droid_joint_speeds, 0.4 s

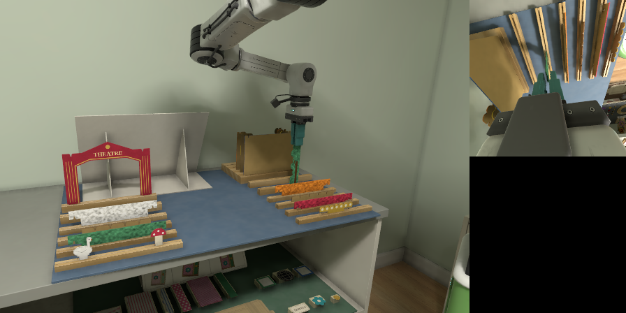R joints 10 73 105 100 -70 -79 3, 508 -377 183, -1 0 -100, -89 46 0, 12. Torso joints 604. Base. Camera -15 637 427, 59 -76 -26, -78 -62 3

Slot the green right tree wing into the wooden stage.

[0.02, -0.03, 0.05, -0.06, 0.03, 0.06, 0.03, 0.88, 0.000, 0.000, 0.000, 0.000]
